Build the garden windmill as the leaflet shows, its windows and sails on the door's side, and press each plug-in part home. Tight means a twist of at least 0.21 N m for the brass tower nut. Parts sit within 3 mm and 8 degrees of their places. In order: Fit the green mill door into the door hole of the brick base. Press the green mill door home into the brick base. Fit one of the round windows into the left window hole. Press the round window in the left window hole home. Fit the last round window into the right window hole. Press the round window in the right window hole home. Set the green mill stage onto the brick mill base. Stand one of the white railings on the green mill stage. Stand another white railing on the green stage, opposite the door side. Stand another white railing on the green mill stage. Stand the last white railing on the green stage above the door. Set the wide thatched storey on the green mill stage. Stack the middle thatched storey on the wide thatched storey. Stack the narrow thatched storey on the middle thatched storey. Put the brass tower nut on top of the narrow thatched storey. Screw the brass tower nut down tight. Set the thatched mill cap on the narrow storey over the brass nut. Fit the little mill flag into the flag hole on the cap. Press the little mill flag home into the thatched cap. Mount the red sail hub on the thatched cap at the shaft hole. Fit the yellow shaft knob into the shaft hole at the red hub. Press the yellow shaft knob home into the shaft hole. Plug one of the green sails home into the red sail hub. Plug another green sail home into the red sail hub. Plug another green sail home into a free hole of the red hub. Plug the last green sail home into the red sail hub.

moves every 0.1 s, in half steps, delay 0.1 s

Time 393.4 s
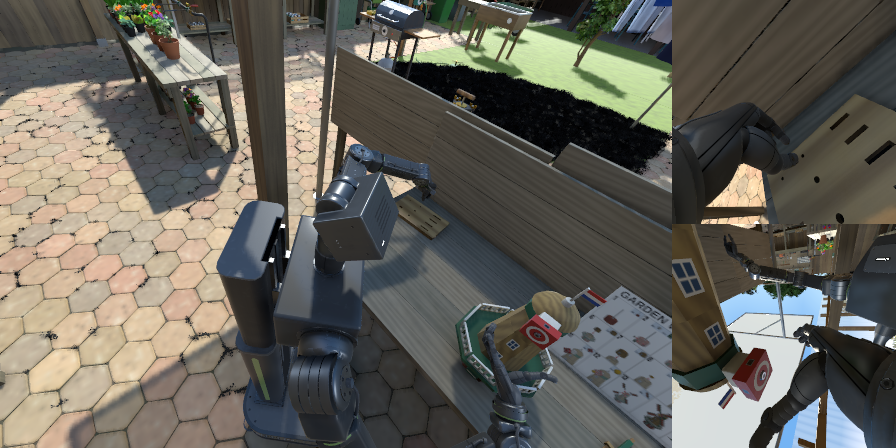C547 R622649304556432547437502578080t513469589i518610590m503611591r490611588l474606569e544700243 L626707493504600503421505439007t512475604i513447605m505463562r492466555l482467550e533646463

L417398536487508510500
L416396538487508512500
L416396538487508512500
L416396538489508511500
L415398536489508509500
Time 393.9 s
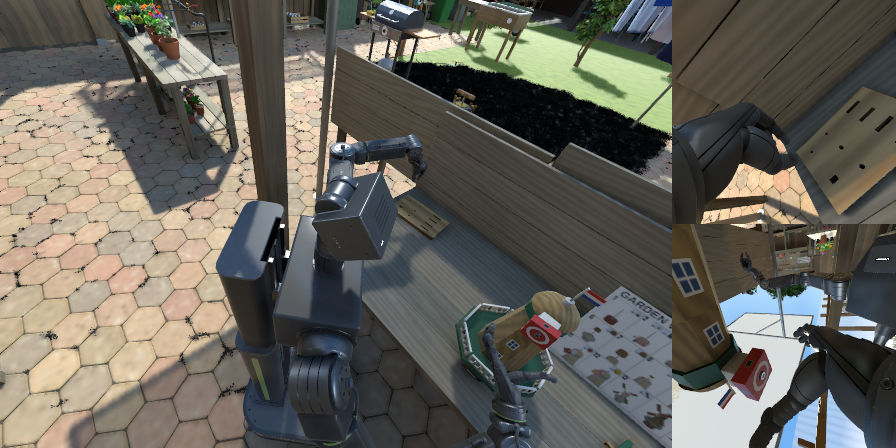C547 R622649304556432547437502578080t513469589i518610590m503611591r490611588l474606569e544700243 L609686500497600494418495443007t512475604i513447605m505463562r492466555l482467550e521646464

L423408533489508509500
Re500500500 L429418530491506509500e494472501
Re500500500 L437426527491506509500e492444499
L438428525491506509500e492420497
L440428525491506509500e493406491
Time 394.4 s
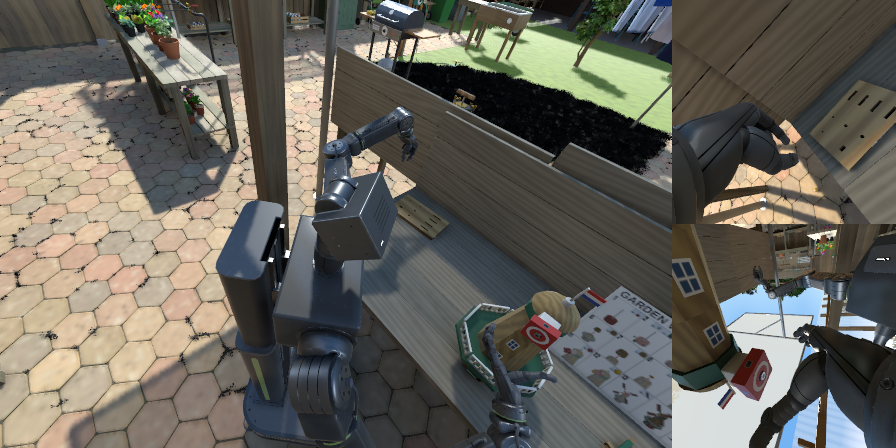C547 R622649304556432547437502578080t513469589i518610590m503611591r490611588l474606569e544700243 L593667507491599487416485448007t512475604i513447605m505463562r492466555l482467550e517643464

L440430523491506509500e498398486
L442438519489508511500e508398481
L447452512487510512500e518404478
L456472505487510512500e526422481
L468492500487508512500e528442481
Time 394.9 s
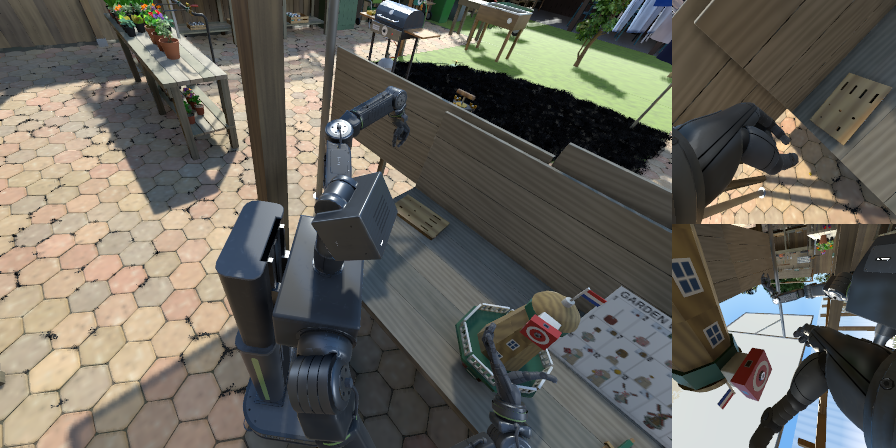C547 R622649304556432547437502578080t513469589i518610590m503611591r490611588l474606569e544700243 L581654512482596480415475454007t512475604i513447605m505463562r492466555l482467550e516623461

L479512492487508512500e531462486
L486536483485510514500e527482493
L497568472482512516500e526504501
L506594463480514518500e525524507
L515612456480514518500e528538513
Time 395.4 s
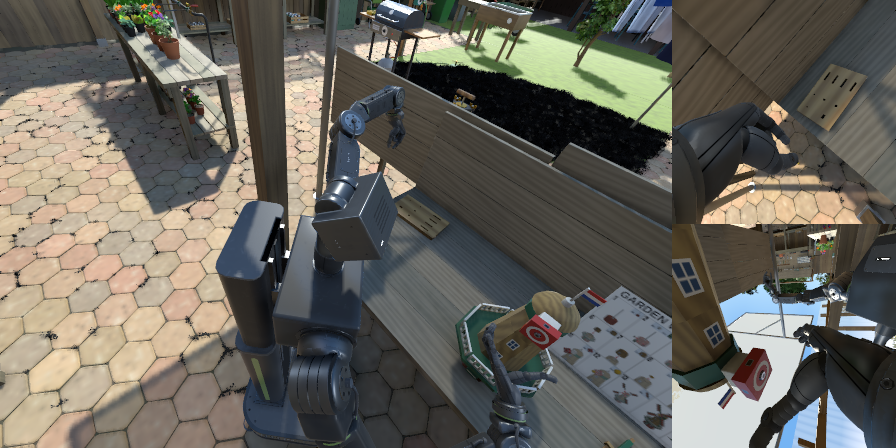C547 R622649304556432547437502578080t513469589i518610590m503611591r490611588l474606569e544700243 L576658510472592472415463463007t512475604i513447605m505463562r492466555l482467550e522615458

L523622451480514516500e530548515
L524622449480512516500
L525616451482512516500
L519602458485510514500e537550508
L515578468489508509500e533540504
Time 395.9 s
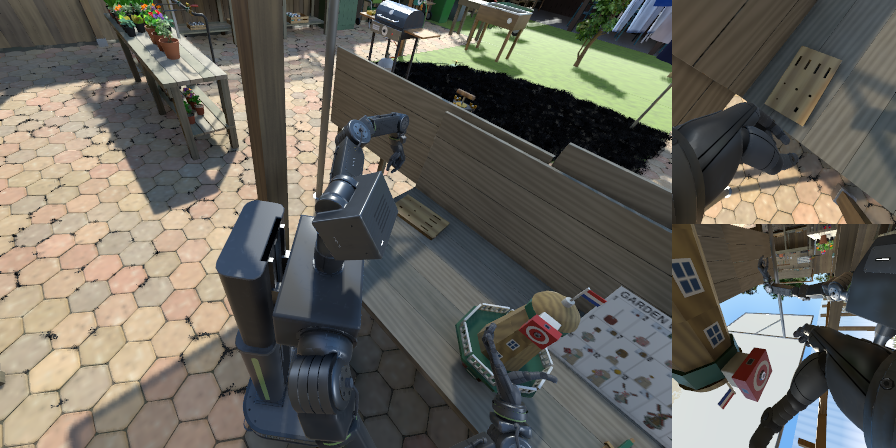C547 R622649304556432547437502578080t513469589i518610590m503611591r490611588l474606569e544700243 L580683500457582462418447478007t512475604i513447605m505463562r492466555l482467550e528625461

L506546479
hold
hold
L498498498500500500500
hold
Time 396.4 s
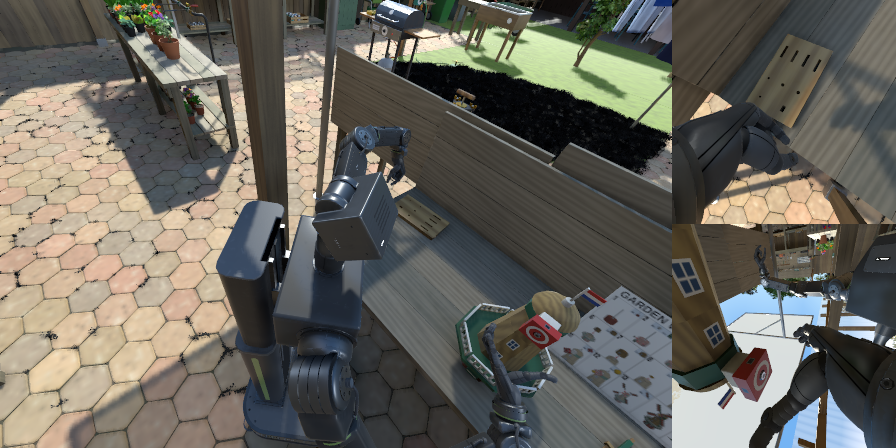C547 R622649304556432547437502578080t513469589i518610590m503611591r490611588l474606569e544700243 L582693496452578460420443484007t512475604i513447605m505463562r492466555l482467550e532629461

hold
hold
hold
hold
hold
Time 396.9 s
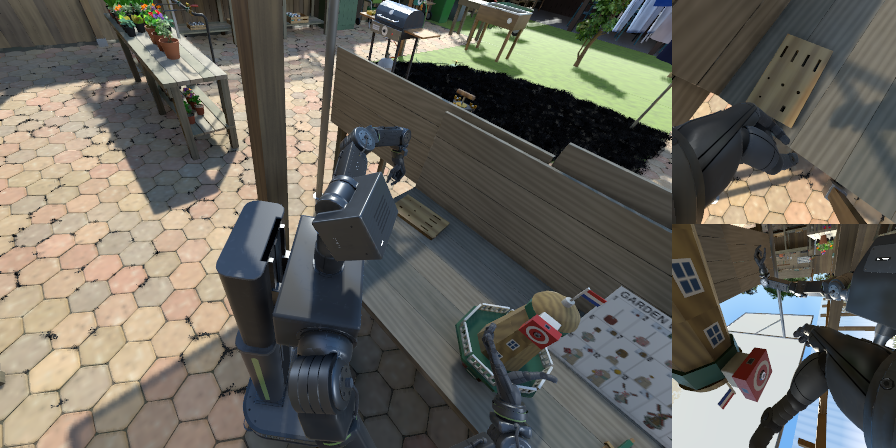C547 R622649304556432547437502578080t513469589i518610590m503611591r490611588l474606569e544700243 L582693496452578460420443484007t512475604i513447605m505463562r492466555l482467550e532630462

hold
hold
L488502517514504502500
L478510539531510505500
L467516560549514507500
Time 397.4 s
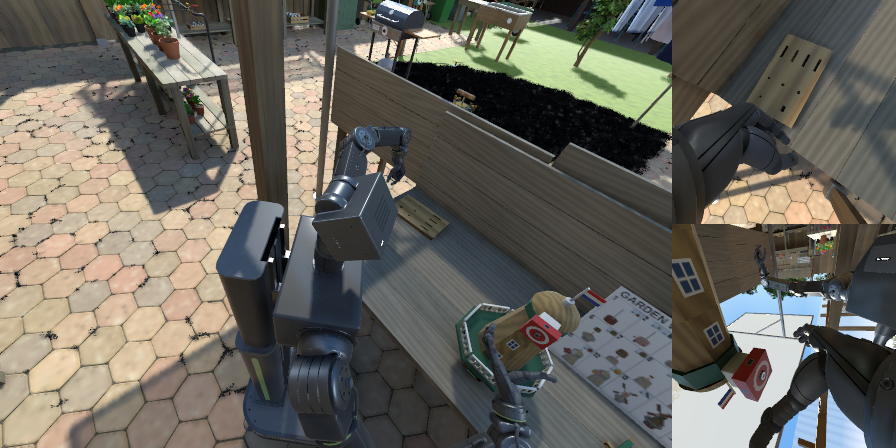C547 R622649304556432547437502578080t513469589i518610590m503611591r490611588l474606569e544700243 L582693497452579461420443483007t512475604i513447605m505463562r492466555l482467550e532629461

L460522573559518509500
L455524580568518510500
L453526584570520510500
L453528584570520510500
L455528584568520510500
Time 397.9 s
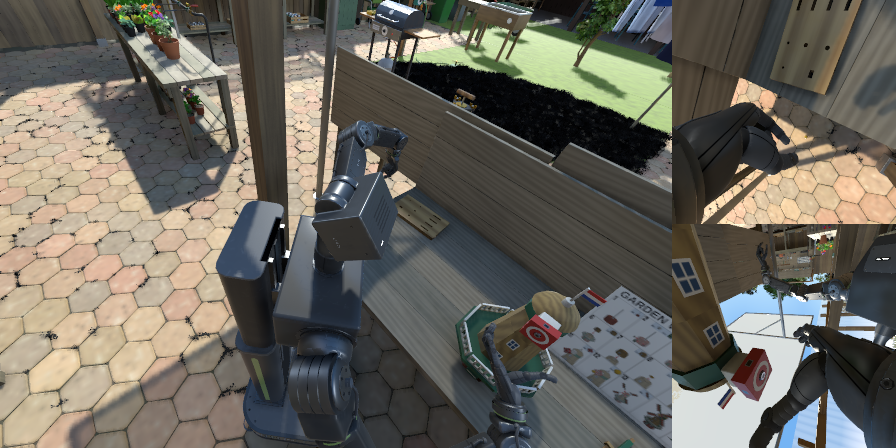C547 R622649304556432547437502578080t513469589i518610590m503611591r490611588l474606569e544700243 L574698513444583501421447470007t513475604i513447605m505463562r492466555l482467550e530622460

L460524573561518509500e527476489
L467520560551516506500e533482488
L478512537533512504500
L488506517
hold
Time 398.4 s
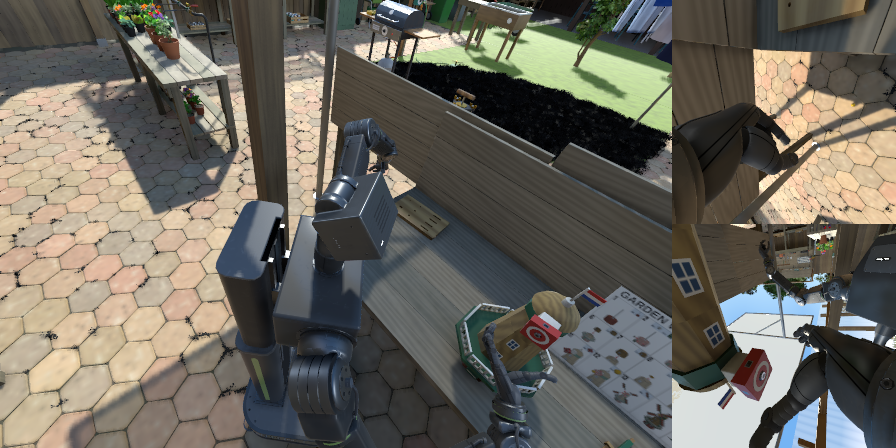C547 R622649304556432547437502578080t513469589i518610590m503611591r490611588l474606569e544700243 L567703529442571539420456460007t513475604i513447605m505463562r492466555l482467550e534618458

hold
hold
hold
hold
hold
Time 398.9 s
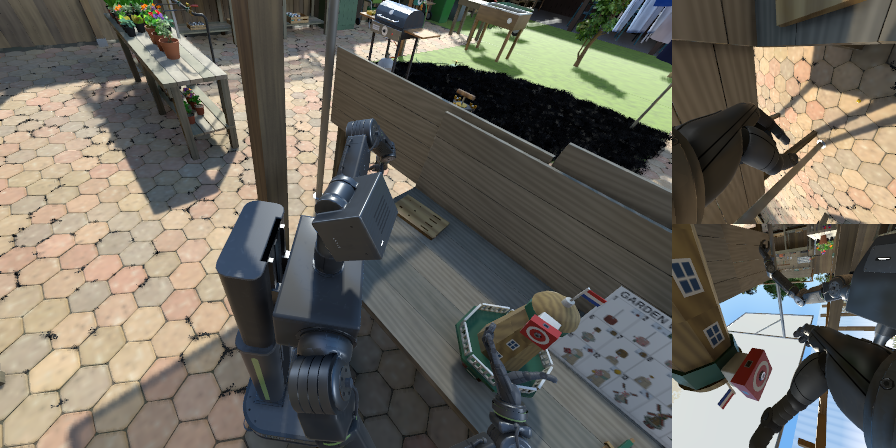C547 R622649304556432547437502578080t513469589i518610590m503611591r490611588l474606569e544700243 L566703530442570542419457460007t513475604i513447605m505463562r492466555l482467550e535617458

hold
hold
hold
hold
hold
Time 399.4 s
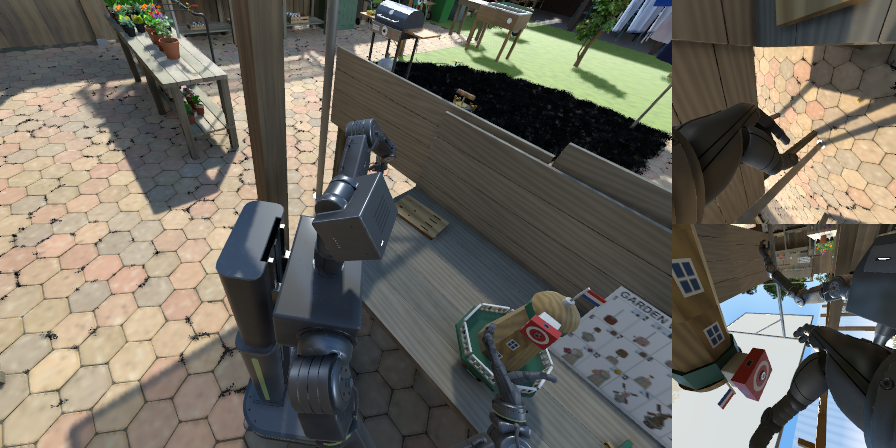C547 R622649304556432547437502578080t513469589i518610590m503611591r490611588l474606569e544700243 L566703530442570542419457460007t513475604i513447605m505463562r492466555l482467550e535617458

hold
hold
hold
R478484482 L501470490500502498500
R456468465 L504438481497504494500
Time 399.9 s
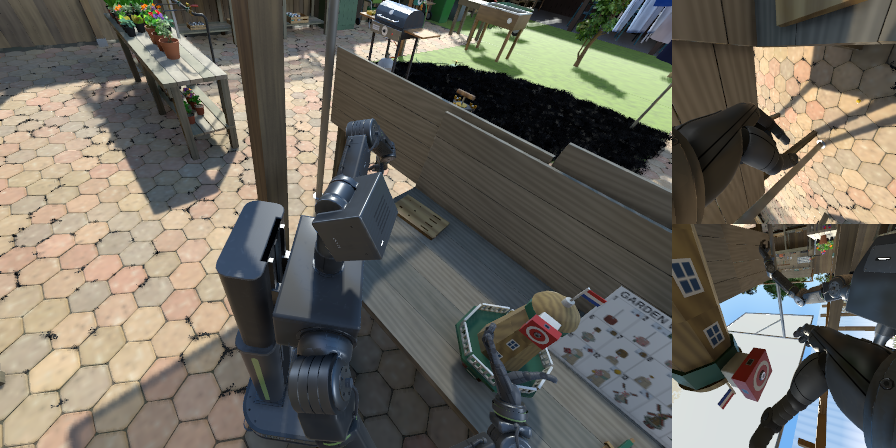C547 R622649304556432547437502578080t513469589i518610590m503611591r490611588l474606569e544700243 L566703530442570542419457460007t513475604i513447605m505463562r492466555l482467550e535617458

R429450444 L509400471495506491500
R414440431 L510378465495508491500
R405434426 L510368463493508489500
R405432426 L512364462493508489500e446436466
R403430426 L514364462493508489500e448444466
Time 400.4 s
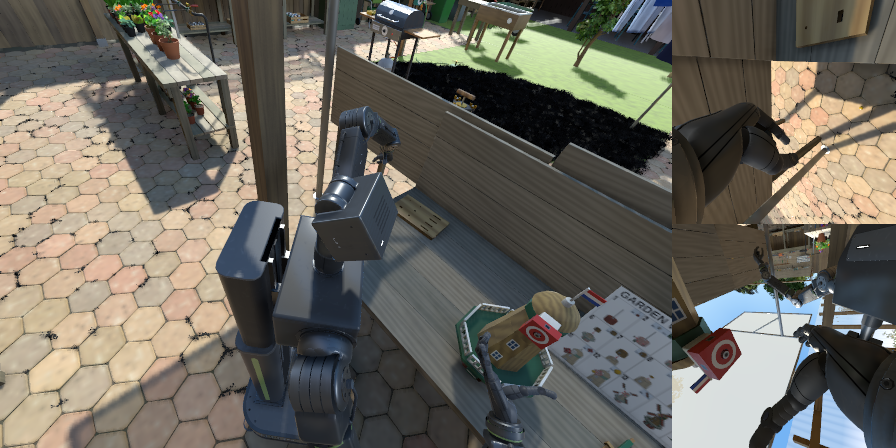C547 R609640293557432547437502578080t513469589i518610590m503611591r490611588l474606569e534697232 L569685525448574542415461464007t513475604i513447605m505463562r492466555l482467550e527605453

R403430424 L514362462493508489500e452450467
R403430424 L514362460493508489500e454460469
R405432426 L514362460493510489500e459466472
R416440435 L514364462493510489500e463474476
R431450445 L514364460493510489500e462490488
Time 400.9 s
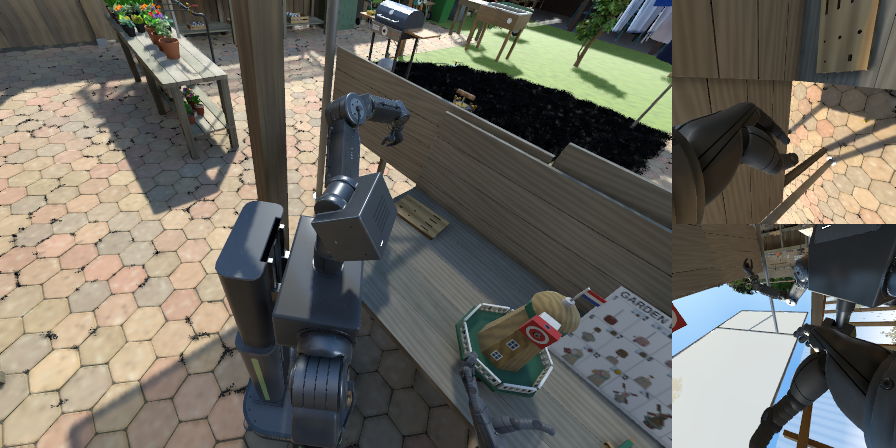C547 R590626278557433547437502578080t513469589i518610590m503611591r490611588l474606569e517690221 L572657517457580541410466472007t513475604i513447605m505463562r492466555l482467550e517595446

R456468465 L515368458491510489500e462506500
L517372452490510487500e470506499
L522384443488512483500e477498495
L527396433488514479500e483490488
L531412420485518476500e481490488
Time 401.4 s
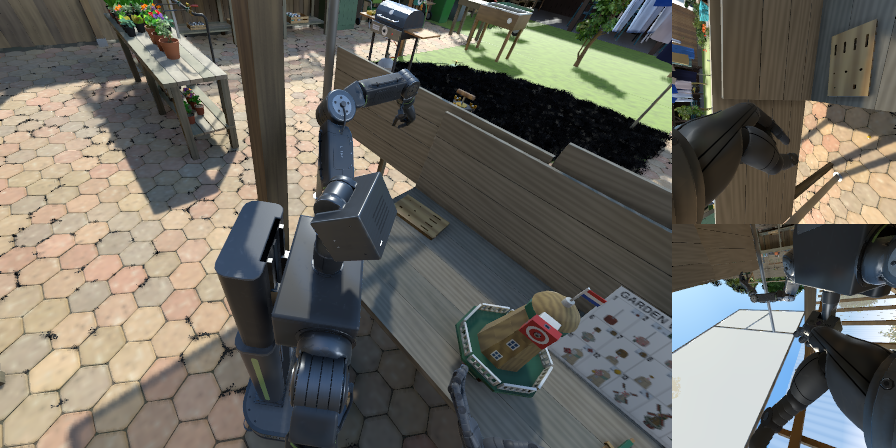C547 R581619271556432547437502578080t513469589i518610590m503611591r490611588l474606569e510687219 L576630508468586539406473481007t513475604i513447605m505463562r492466555l482467550e510594444

L532426412483522474500e477496489
L537440401480524470500
L542456393480526466500
L547472384478528464500e462536520
L551486380476530463500
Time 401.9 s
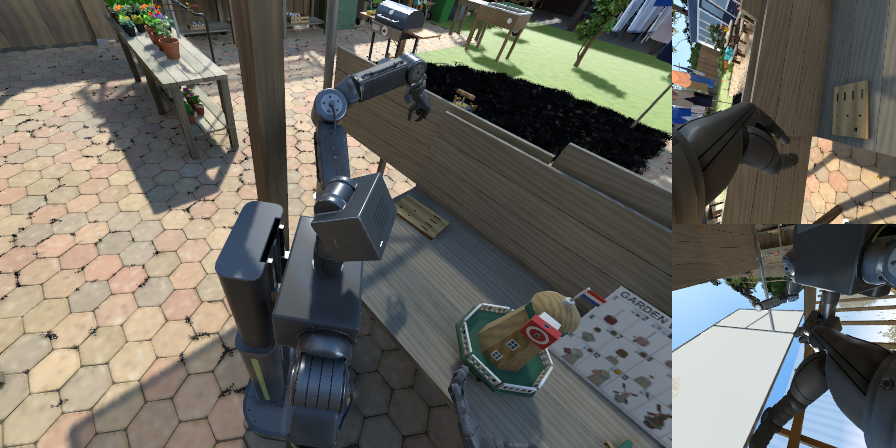C547 R581619271556432547437502578080t513469589i518610590m503611591r490611588l474606569e510688219 L585615489491594532400491498007t513475604i513447605m505463562r492466555l482467550e505593442

L551494378476530463500
L552500375476530463500e480566540
L552500373475530461500
L554500373473532461500
L552502375473532461500
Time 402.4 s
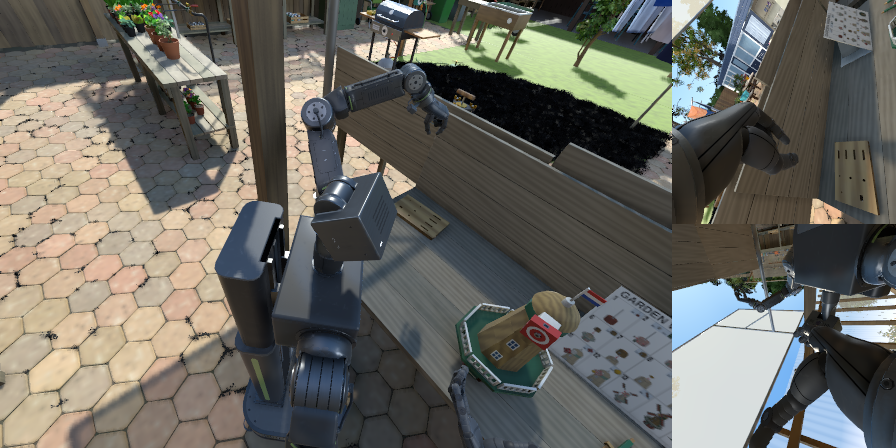C547 R581619271556432547437502578080t513469589i518610590m503611591r490611588l474606569e510688219 L596613463521597515403518518007t513475604i513447605m505463562r492466555l482467550e499604449

L552506375473532461500
L554512375475530461500e518552530
L554518375475530461500e525550529
L554526375476530463500e533550528
L553536377476530463500e542554530
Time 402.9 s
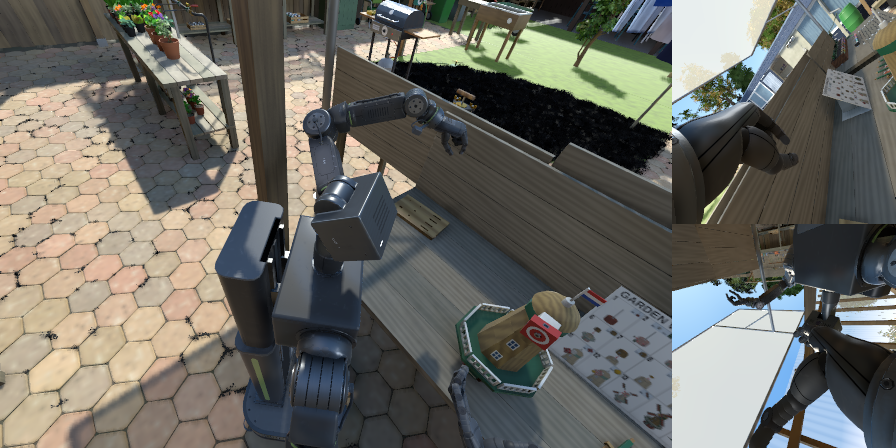C547 R581619271556432547437502578080t513469589i518610590m503611591r490611588l474606569e510687219 L609614437548588492418548532007t513475604i513447605m505463562r492466555l482467550e501615456

L551546380476530463500e552556528
L549552384476530464500e559558527
L543552399478526468500
L535544418483520474500
L522528447488512483500
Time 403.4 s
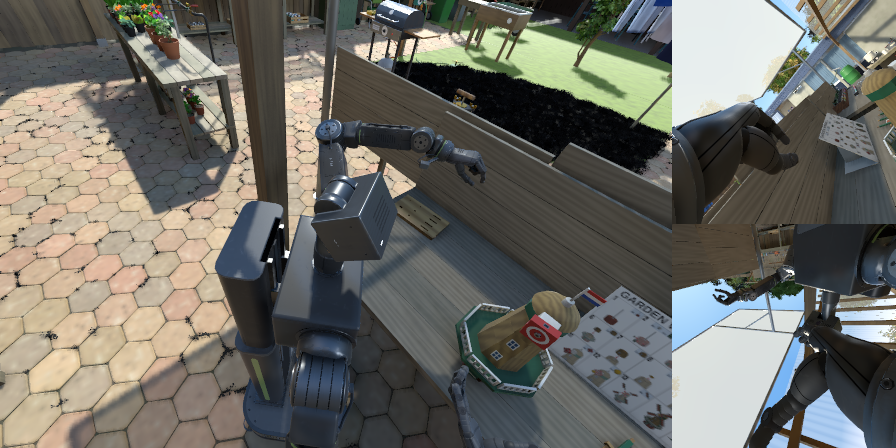C547 R581619271556432547437502578080t513469589i518610590m503611591r490611588l474606569e510687219 L620622412564570467441571538007t513475604i513447605m505463562r492466555l482467550e512626461

L509512471
hold
hold
hold
hold
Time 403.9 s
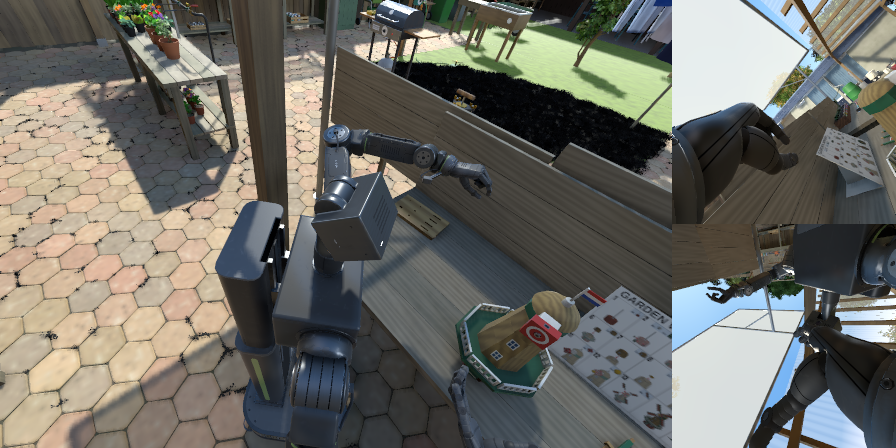C547 R581619271556432547437502578080t513469589i518610590m503611591r490611588l474606569e510687219 L623626405567563460448577537007t513475604i513447605m505463562r492466555l482467550e516630462

hold
hold
R496498500 L496500502
hold
hold
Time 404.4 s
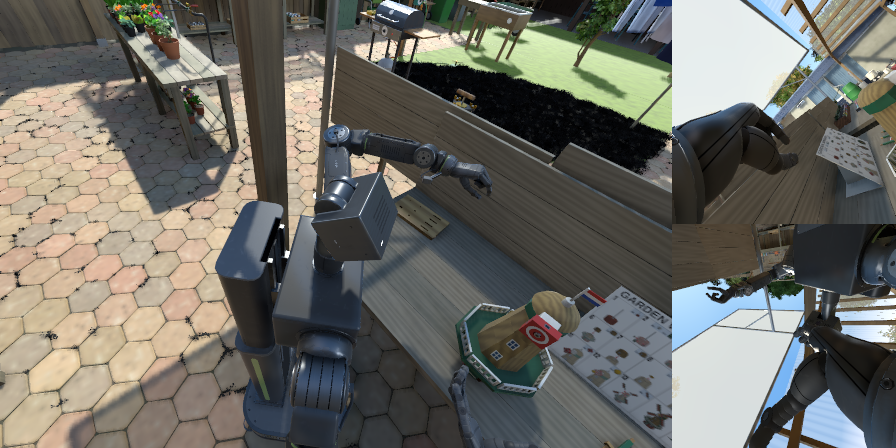C547 R581619271556432547437502578080t513469589i518610590m503611591r490611588l474606569e510687219 L623626405567563460448577537007t513475604i513447605m505463562r492466555l482467550e516630462

hold
hold
hold
hold
B498496501
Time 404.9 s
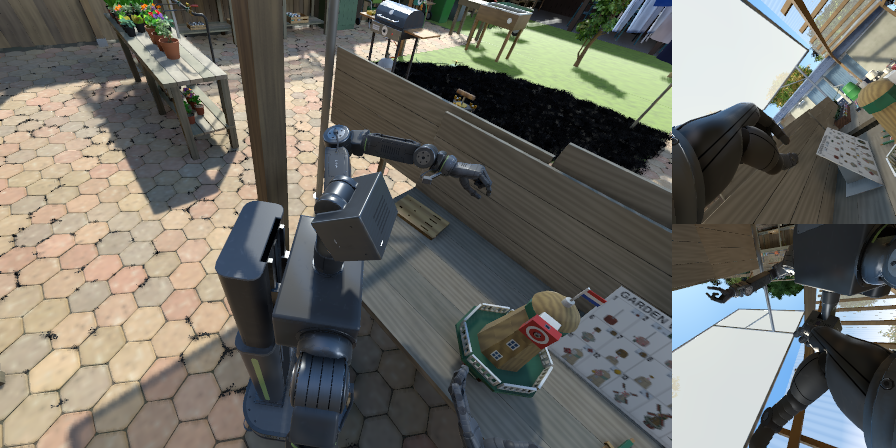C547 R581619271556432547437502578080t513469589i518610590m503611591r490611588l474606569e510687219 L623626405566563460448577537007t513475604i513447605m505463562r492466555l482467550e516630462

B494487502
B489476504
B484466505
B480457507
B476450508
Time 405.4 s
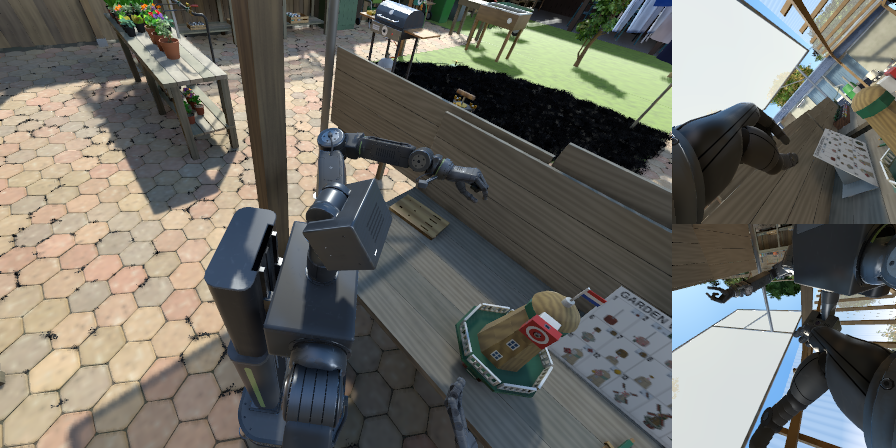C547 R577619264556432548436502577080t513469589i518610590m503611591r490611588l474606569e506688211 L617626399567563461448577536007t513475604i513447605m505463562r492466555l482467550e510630454

B474445509
B472441510
B472438510
B471438510
B472440510
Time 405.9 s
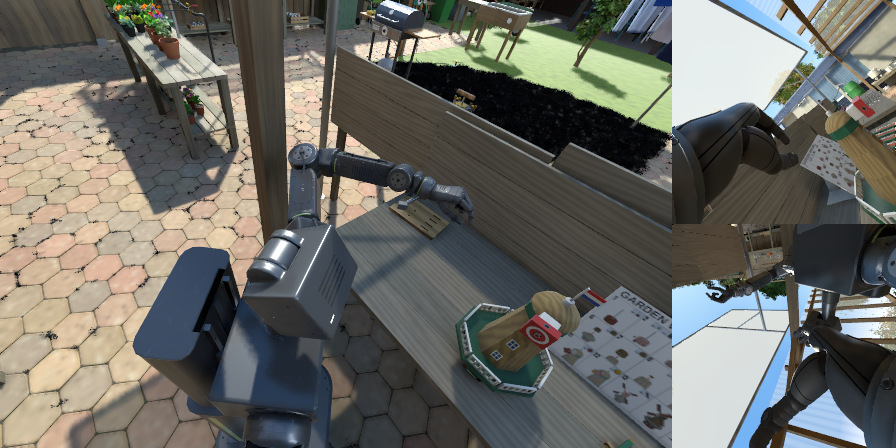C547 R562619239554432549434502575080t513469589i518610590m503611591r490611588l474606569e494687183 L598626375568563463447577534007t513475604i513447605m505463562r492466555l482467550e489630427

R498500500 B473443509
B476448508
B479454507
B482462507
B486472505
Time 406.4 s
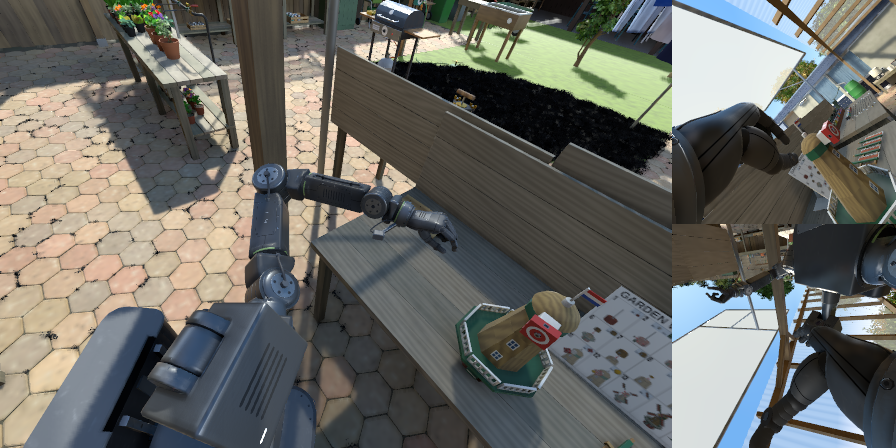C547 R548619212552432551432502573080t513469589i518610590m503611591r490611588l474606569e482687156 L580625349569563466446577533007t513475604i513447605m505463562r492466555l482467550e470630399

B491482503
hold
L503502508500502500500 B496501506
L503502506 B489508516
B478513529
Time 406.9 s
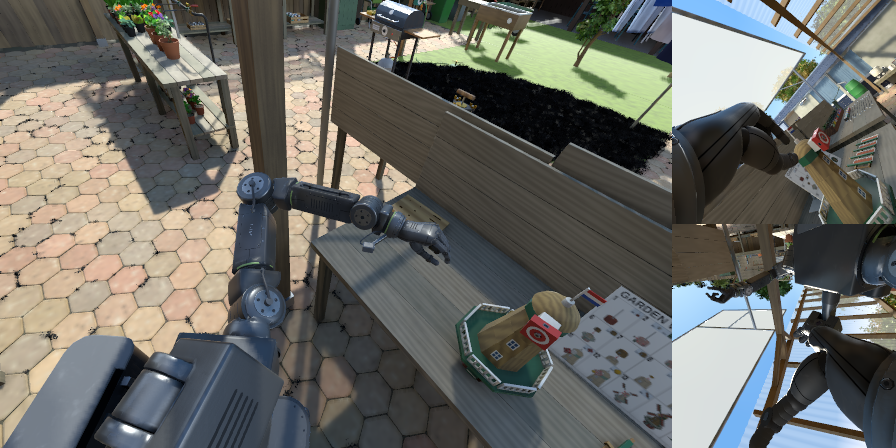C547 R545619206552432552430502572080t513469589i518610590m503611591r490611588l474606569e479687148 L575626343570564467445577532007t513475604i513447605m505463562r492466555l482467550e463630391

B469518540
B461523551
B454527560
B448530567
B443532573
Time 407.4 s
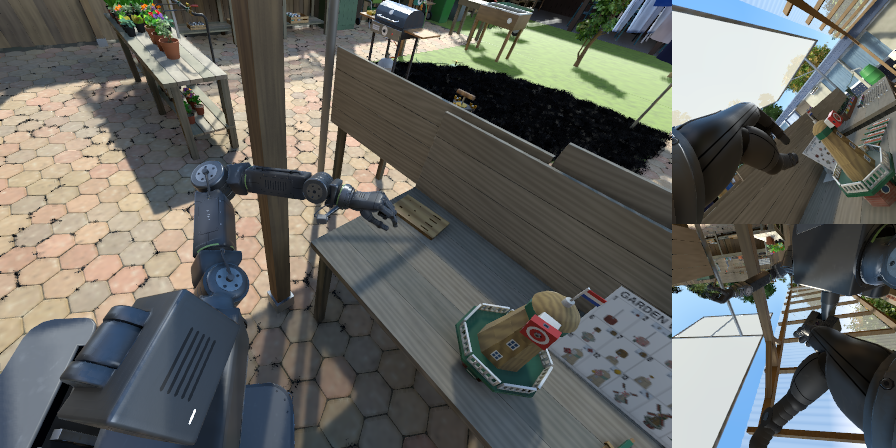C547 R535619230543432559420502560080t513469589i518610590m503611591r490611588l474606569e479688163 L543626371574563478441577524007t513475604i513447605m505463562r492466555l482467550e426631400

B440533577
B439533578
B440533577
B443532574
B447530570
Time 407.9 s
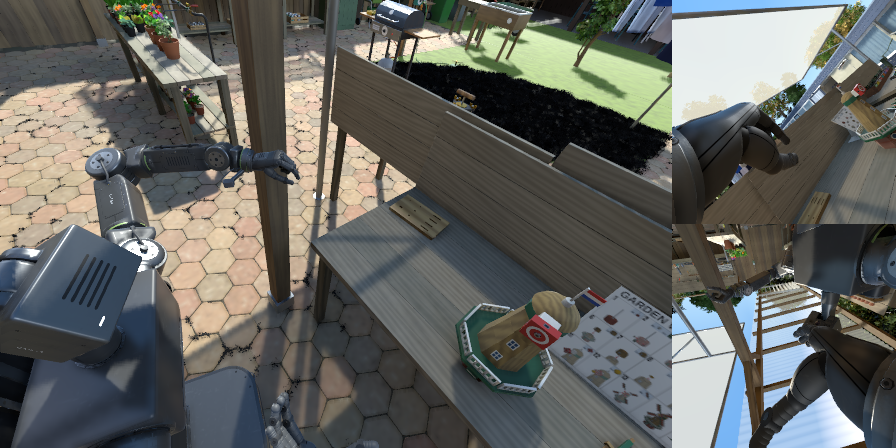C547 R509619270525432569407502536080t513469589i518610590m503611591r490611588l474606569e474688189 L478626407577563499437577506007t513475604i513447605m505463562r492466555l482467550e357631403

B452527563
B458524555
B466520544
B475515533
B484510521
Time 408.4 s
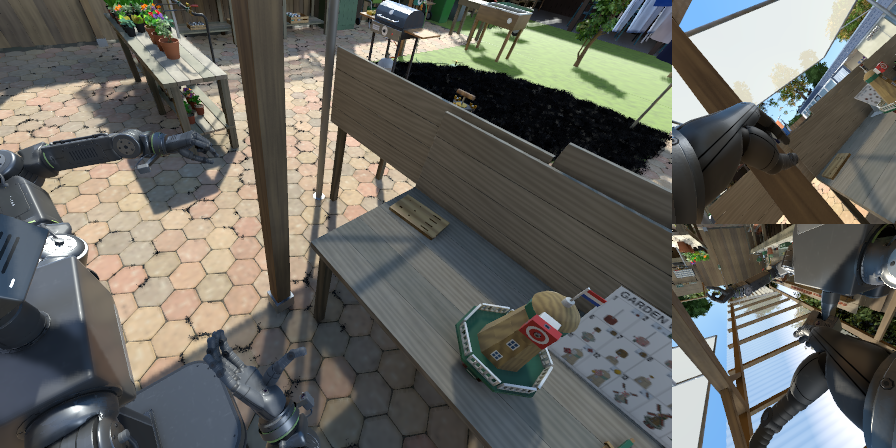C547 R481619294509432572401502514080t513469589i518610590m503611591r490611588l474606569e466688208 L421626421576563516437577492007t513475604i513447605m505463562r492466555l482467550e305631391

hold
B499503502
B501506499
B500512500
B500517500
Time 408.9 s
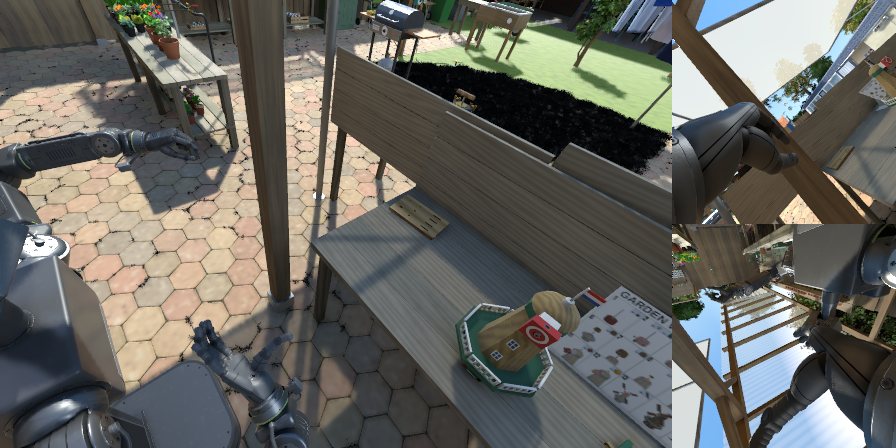C547 R477619298507432573401501511080t513469589i518610590m503611591r490611588l474606569e463687212 L412626423575564519437577490007t513475604i513447605m505463562r492466555l482467550e296631389

B500522500
B500527500
B500532500
B500536500
B500540500
